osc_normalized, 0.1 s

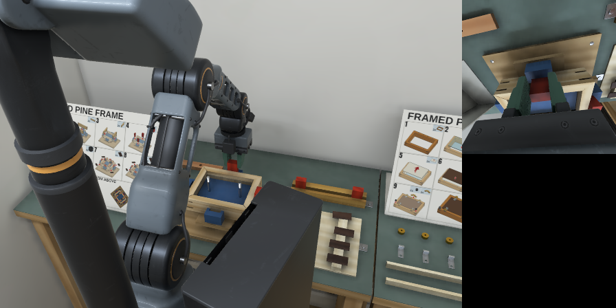R 184 -471 130, 0 2 -100, -97 -24 0, 29. Base. Camera -335 312 882, 44 -65 -61, -85 -53 -4

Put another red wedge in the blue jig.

[-0.002, 0.005, -0.035, 0.000, 0.000, 0.000, 1.00, 0.000, 0.000, 0.000]
